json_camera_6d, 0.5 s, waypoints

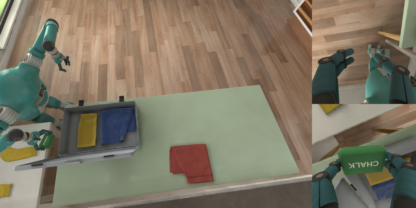R -774 258 1105, 9 35 93, 18 -93 33, 95, tips 0 -58 146, 12 54 147, -12 54 147. L -737 -302 1286, -1 41 91, -8 91 -41, 47, tips 0 33 146, 12 -32 147, -12 -32 147. Base. Camera 1269, 0 -42 -91
{"right": {"position": [-0.774, 0.258, 1.105], "rotation": [-0.980, -0.138, 0.144, 0.179, -0.926, 0.332], "gripper": 0.095, "thumb": [0.000, -0.058, 0.146], "index": [0.012, 0.054, 0.147], "middle": [-0.012, 0.054, 0.147]}, "left": {"position": [-0.737, -0.302, 1.286], "rotation": [0.997, 0.077, -0.029, -0.082, 0.909, -0.408], "gripper": 0.047, "thumb": [0.000, 0.033, 0.146], "index": [0.012, -0.032, 0.147], "middle": [-0.012, -0.032, 0.147]}, "base": [0.000, 0.000, 0.000]}

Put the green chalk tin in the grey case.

{"right": {"position": [-0.678, 0.188, 1.157], "rotation": [-0.993, 0.113, 0.026, -0.098, -0.937, 0.335], "gripper": 0.080, "thumb": [0.000, -0.041, 0.147], "index": [0.012, 0.040, 0.147], "middle": [-0.012, 0.041, 0.148]}, "left": {"position": [-0.737, -0.302, 1.286], "rotation": [0.997, 0.077, -0.029, -0.082, 0.909, -0.409], "gripper": 0.047, "thumb": [0.000, 0.033, 0.146], "index": [0.012, -0.031, 0.147], "middle": [-0.012, -0.031, 0.147]}, "base": [0.000, 0.000, 0.000]}
